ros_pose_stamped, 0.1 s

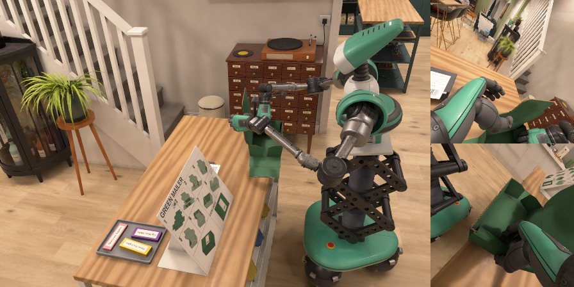R 485 -118 842, 3 -17 -99, -12 98 -17, 29, tips 15 28 123, 21 71 125, 4 73 124, -12 70 121, -27 71 109. L 561 168 1068, 7 -94 -34, -98 -12 14, 51, tips 15 -14 124, 21 -80 125, 4 -80 125, -12 -81 122, -28 -82 109. Base. Camera 248 1603 1884, 25 -80 -55, -96 -26 -6
right_pose: {position: {x: 0.4854, y: -0.1182, z: 0.8425}, orientation: {x: -0.060, y: 0.995, z: -0.085, w: 0.008}}
right_gripper: {position: 0.0295}
right_thumb: {thumb_x: 0.0153, thumb_y: 0.0279, thumb_z: 0.1234}
right_index: {index_x: 0.0207, index_y: 0.0713, index_z: 0.1249}
right_middle: {middle_x: 0.0042, middle_y: 0.0734, middle_z: 0.1244}
right_ring: {ring_x: -0.0124, ring_y: 0.0700, ring_z: 0.1210}
right_little: {little_x: -0.0272, little_y: 0.0708, little_z: 0.1089}
left_pose: {position: {x: 0.5605, y: 0.1682, z: 1.0676}, orientation: {x: 0.638, y: -0.511, z: 0.391, w: 0.423}}
left_gripper: {position: 0.0513}
left_thumb: {thumb_x: 0.0152, thumb_y: -0.0139, thumb_z: 0.1241}
left_index: {index_x: 0.0211, index_y: -0.0801, index_z: 0.1254}
left_middle: {middle_x: 0.0037, middle_y: -0.0804, middle_z: 0.1251}
left_ring: {ring_x: -0.0121, ring_y: -0.0812, ring_z: 0.1216}
left_little: {little_x: -0.0277, little_y: -0.0825, little_z: 0.1090}
base: {forward: 0.0000, left: 0.0000, turn_left: 0.000}

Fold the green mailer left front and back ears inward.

right_pose: {position: {x: 0.4861, y: -0.1222, z: 0.8342}, orientation: {x: -0.058, y: 0.994, z: -0.094, w: 0.005}}
right_gripper: {position: 0.0147}
right_thumb: {thumb_x: 0.0168, thumb_y: 0.0569, thumb_z: 0.1116}
right_index: {index_x: 0.0202, index_y: 0.0533, index_z: 0.1198}
right_middle: {middle_x: 0.0048, middle_y: 0.0624, middle_z: 0.1215}
right_ring: {ring_x: -0.0122, ring_y: 0.0655, ring_z: 0.1200}
right_little: {little_x: -0.0280, little_y: 0.0711, little_z: 0.1089}
left_pose: {position: {x: 0.5648, y: 0.1271, z: 1.0674}, orientation: {x: 0.638, y: -0.513, z: 0.386, w: 0.425}}
left_gripper: {position: 0.0517}
left_thumb: {thumb_x: 0.0149, thumb_y: -0.0136, thumb_z: 0.1242}
left_middle: {middle_x: 0.0037, middle_y: -0.0805, middle_z: 0.1251}
left_ring: {ring_x: -0.0121, ring_y: -0.0817, ring_z: 0.1215}
left_little: {little_x: -0.0277, little_y: -0.0830, little_z: 0.1091}
